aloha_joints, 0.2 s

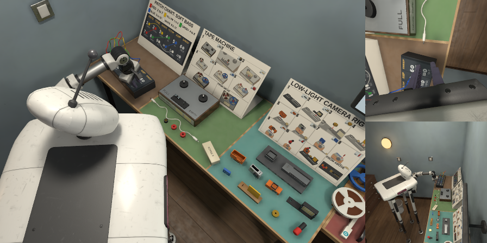R joints -55 98 74 113 80 88 61, 714 -53 133, 18 -17 -97, -83 50 -24, 24. Torso joints 509. Base. Camera -247 -257 1129, 58 -2 -82, -5 -100 -1
[-0.963, 1.709, 1.287, 1.972, 1.402, 1.536, 1.067, 0.21, 0.509, 0.000, 0.000, 0.000]

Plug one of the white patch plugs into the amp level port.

[-0.848, 1.784, 1.349, 1.994, 1.447, 1.592, 1.130, 0.21, 0.509, 0.000, 0.000, 0.000]
